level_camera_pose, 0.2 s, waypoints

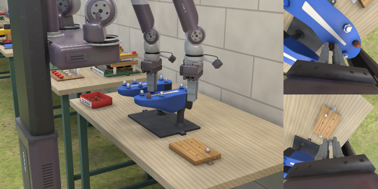R 179 408 1277, -1 100 0, -37 0 -93, 16. L 41 449 1532, 0 100 -1, -48 0 -88, 16. Base. Camera 641, 0 30 95, 100 1 0
R545602569499600500463500407016 L510612633500600499452500412016 B500500500

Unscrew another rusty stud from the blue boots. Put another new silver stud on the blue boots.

R545602569499600500463500407012 L510612633500600500451500413031
